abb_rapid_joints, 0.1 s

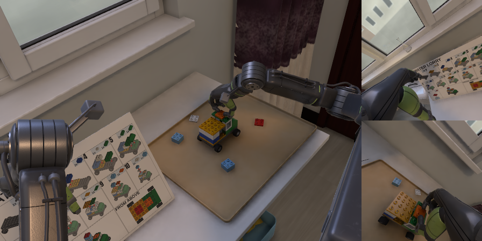R joints 26 50 -18 113 34 -86 41, 494 -340 103, 0 0 -100, 97 -23 0, 8, tips 17 31 107, 18 62 108, 6 45 63, -10 43 56, -22 41 50. L joints 95 48 -59 97 70 -98 42, 533 249 365, 0 0 -100, -100 0 0, 96, tips 15 12 123, 21 -106 124, 4 -106 125, -13 -107 122, -28 -104 102. Torso joints 371. Base. Camera 116 385 835, 45 -59 -67, -84 -53 -9
T_ROB_R: MoveAbsJ [25.6,49.9,-18.2,112.9,34.2,-86.4,40.7], vmax, fine, tool0;
T_ROB_R: g_MoveTo 7.8;
T_ROB_R: Set_thumb [16.8,30.5,107.3];
T_ROB_R: Set_index [17.8,61.8,108.1];
T_ROB_R: Set_middle [6.4,45.0,62.5];
T_ROB_R: Set_ring [-10.3,43.4,56.0];
T_ROB_R: Set_little [-22.1,41.5,50.5];
T_ROB_L: MoveAbsJ [94.8,48.2,-59.4,97.1,69.9,-97.6,41.9], vmax, fine, tool0;
T_ROB_L: g_MoveTo 96.0;
T_ROB_L: Set_thumb [15.1,12.0,123.1];
T_ROB_L: Set_index [21.1,-105.6,124.2];
T_ROB_L: Set_middle [4.0,-106.2,125.3];
T_ROB_L: Set_ring [-12.5,-106.9,121.5];
T_ROB_L: Set_little [-28.1,-104.4,102.2];
Set_torso [371.4];
Set_base [0.0,0.0,0.0];

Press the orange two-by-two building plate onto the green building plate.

T_ROB_R: MoveAbsJ [25.7,50.0,-18.2,113.1,34.3,-86.6,40.6], vmax, fine, tool0;
T_ROB_R: g_MoveTo 11.3;
T_ROB_R: Set_thumb [16.8,26.5,108.3];
T_ROB_R: Set_index [17.8,64.8,108.1];
T_ROB_R: Set_middle [6.4,45.0,62.4];
T_ROB_R: Set_ring [-10.4,43.5,55.9];
T_ROB_R: Set_little [-21.5,41.3,50.7];
T_ROB_L: MoveAbsJ [94.8,48.3,-59.4,97.2,69.9,-97.6,41.9], vmax, fine, tool0;
Set_base [-0.1,0.1,0.0];
